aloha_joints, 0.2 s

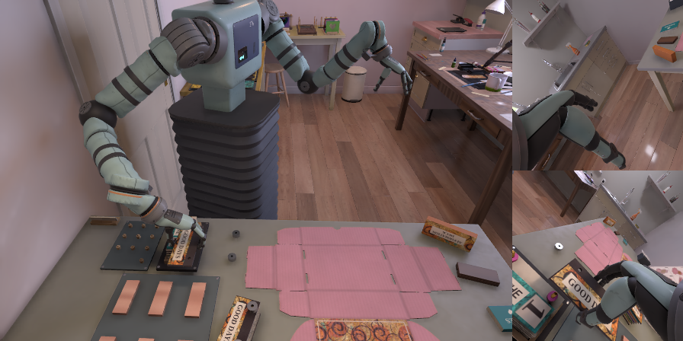R joints -45 40 34 102 108 -70 -44, 135 -542 928, 0 0 -100, 94 35 0, 56, tips 13 4 105, 20 74 106, 5 73 105. L joints 37 3 3 104 45 -128 53, 524 184 1116, 0 0 -100, -100 0 0, 81, tips 13 10 103, 18 -89 104, 3 -90 105. Torso joints 401. Base. Camera 525 -971 1519, -34 75 -57, 92 40 -3
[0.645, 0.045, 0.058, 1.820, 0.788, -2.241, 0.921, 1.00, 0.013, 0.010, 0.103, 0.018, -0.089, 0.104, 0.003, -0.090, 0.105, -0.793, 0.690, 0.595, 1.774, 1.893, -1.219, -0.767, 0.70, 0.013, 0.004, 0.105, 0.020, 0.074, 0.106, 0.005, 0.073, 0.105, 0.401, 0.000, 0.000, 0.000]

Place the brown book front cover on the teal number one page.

[0.645, 0.045, 0.057, 1.820, 0.788, -2.242, 0.921, 1.00, 0.013, 0.010, 0.103, 0.018, -0.089, 0.104, 0.003, -0.090, 0.105, -0.901, 0.578, 0.611, 1.899, 1.872, -1.212, -0.793, 0.51, 0.013, 0.007, 0.105, 0.020, 0.074, 0.106, 0.005, 0.070, 0.105, 0.401, 0.000, 0.000, 0.000]
